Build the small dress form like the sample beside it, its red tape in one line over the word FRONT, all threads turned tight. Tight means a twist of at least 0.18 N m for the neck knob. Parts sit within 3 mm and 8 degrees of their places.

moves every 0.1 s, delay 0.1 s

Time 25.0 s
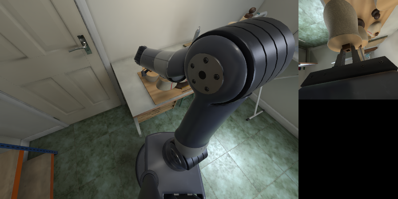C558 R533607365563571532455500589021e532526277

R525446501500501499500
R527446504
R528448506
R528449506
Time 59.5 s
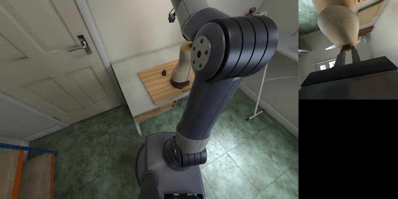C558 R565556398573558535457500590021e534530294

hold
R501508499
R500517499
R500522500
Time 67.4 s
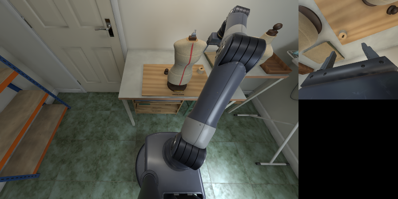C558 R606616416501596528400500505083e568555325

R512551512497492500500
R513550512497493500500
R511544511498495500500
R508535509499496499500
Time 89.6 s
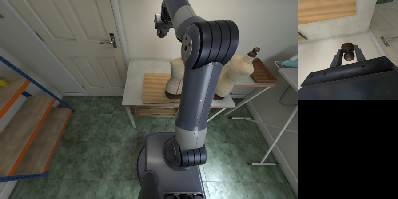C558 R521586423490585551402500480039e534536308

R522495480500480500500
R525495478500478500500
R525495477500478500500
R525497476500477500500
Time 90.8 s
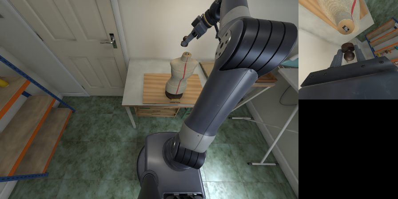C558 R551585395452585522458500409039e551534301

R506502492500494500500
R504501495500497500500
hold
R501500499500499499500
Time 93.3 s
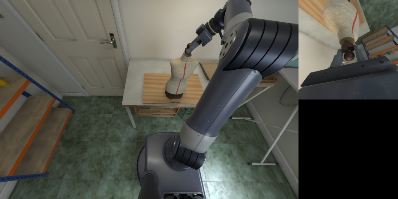C558 R555591390452586518463499407039e552534300

R501504499
R501505499
R500504499
hold
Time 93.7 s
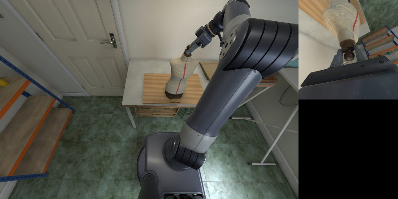C558 R556593390452586518464499407039e552534300

hold
R500501500501506500500
R500501500501514500500
R500501500500521500500
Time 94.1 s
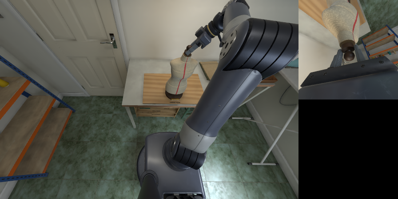C558 R555593390453586520460500408039e552533299

R501501501500527500500
R501501501500533500500
R501502501500536500500
R501502501500538500500
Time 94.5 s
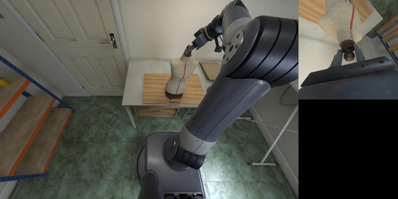C558 R556593390467586540424500436039e546528287

R501502500499538500500
R502502500499537501500
R502502500500537501500
R502502500500538500500
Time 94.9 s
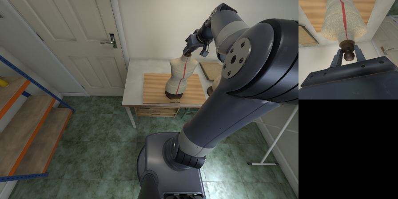C558 R556593390489585551402500480039e542526280

R502502500499538500500
R502502500499537501500
R502502499500537501500
R503502499500538501500
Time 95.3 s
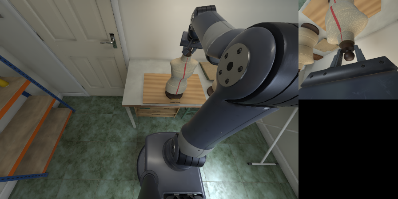C558 R557593390522585547409500542039e539526280

R503502499500538501500
R502502499499538500500
R502502499499538500500
R502502498500538500500
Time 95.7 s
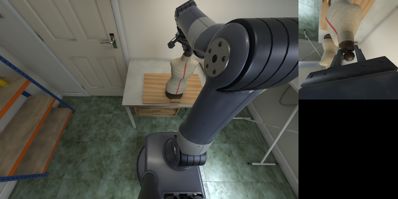C558 R557593390541585532440500580039e537528288

R502501498500538500500
R502501498500538501500
R502501498500537501500
R501501498500534500500
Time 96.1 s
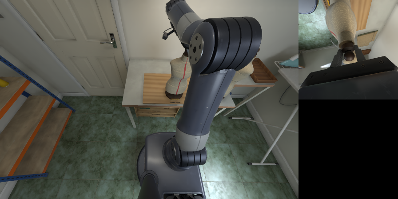C558 R557593389552586501499500600039e534535306

R501501498500529500500
R501501498500522500500
R501501499500516500500
R501501499500509500500
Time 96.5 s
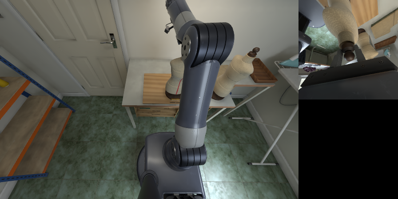C558 R557593389548585481537499593039e534541316

hold
hold
R501499499
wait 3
R501499499500500500515
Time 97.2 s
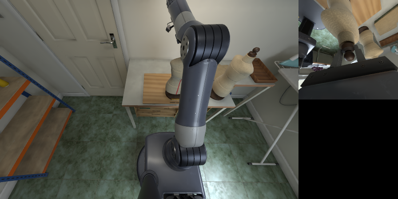C558 R557593389547585478542500591039e535542316

hold
hold
R500500499
hold
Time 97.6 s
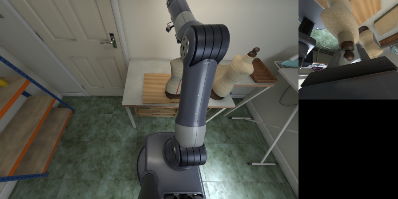C558 R557593389547585478542500591054e534542317

R501500499502493505500
R502501499504485511500
R502500499505478516500
R500500500504472519500
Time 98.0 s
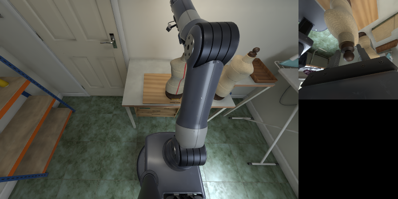C558 R558594389538592491523500597054e537537309

R499501500502467521500
R498501500499464520500
R498501500497459517500
R499500500496455513500
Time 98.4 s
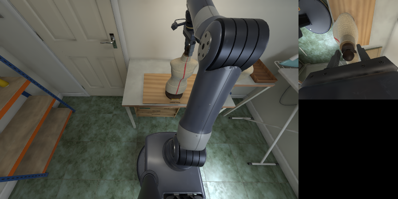C558 R557594390510599503469500595054e542534303

R500500499495451508500
R500500499496448505500
R500500498498446502500
R500500499499445500500
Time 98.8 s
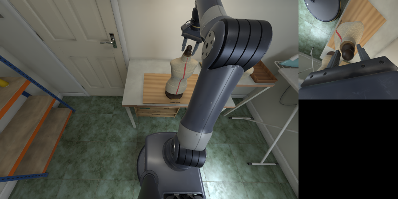C558 R556595389500600501411500546054e544535305

R500499499500445500500
R500499499500445500500
R501499498500445500500
R500500499500445499500
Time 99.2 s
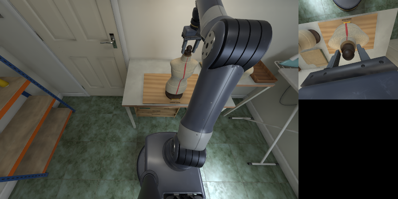C558 R556594389500600500403500476054e544535305

R500500499500445499500
R500499499500445500500
R501499499500445500500
R501500499500446500500
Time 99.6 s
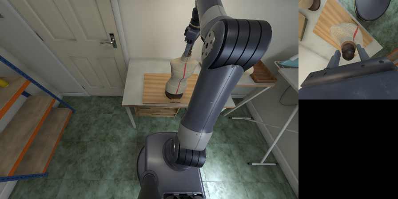C558 R556594389500600500463500407054e544535305

R500500499500446500500
R500499499500445500500
R500499499500444500500
R501500499500445500500
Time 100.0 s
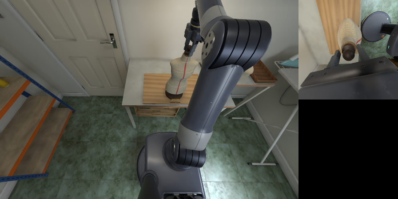C558 R556595389500600500543500410054e544535305

R501500499500446500500
R500499499500447500500
R500499499501463500500
R500499499501485500500
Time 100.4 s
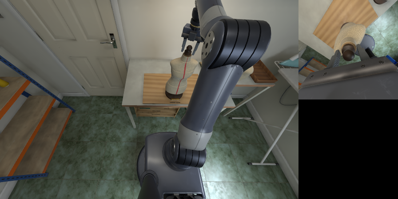C558 R556595389500600500592500461054e544535305

hold
hold
R501500499500525500460
R501500499500550500460
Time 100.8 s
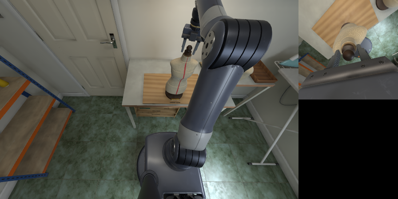C558 R556595389500600500586500450053e544535305

R500500499500559500460
R500499499500559500460
R500499499500559501490
R500499499500559501490
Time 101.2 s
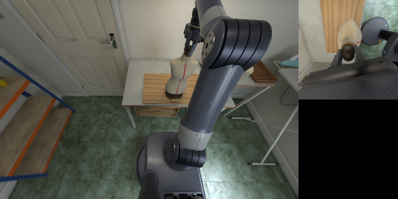C558 R556595389500600500526500403038e544535305

R500499499500560500490
R500499500500559500500
R500499500500559500500
R500499500500559500500
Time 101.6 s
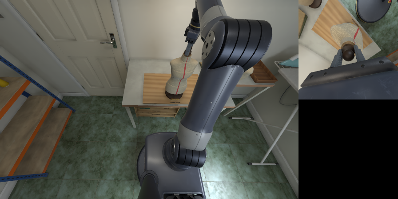C558 R556595389500600500432500426037e544535305

R500499500500560500500
R500499500500559500500
R500499500500559500500
R500500500500560500500
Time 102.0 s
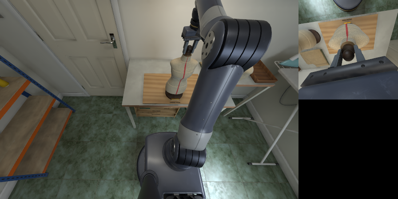C558 R556595389500600500400500507037e544535305

R501500500500560500500
R501499500501559500500
R501499500501560500500
R501499500500560500500
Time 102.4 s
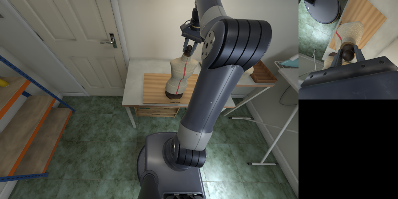C558 R556595389500600500444500583037e544535305

R501499500500559500500
R501499500501559500500
R501499500501559500500
R502499500500560500500
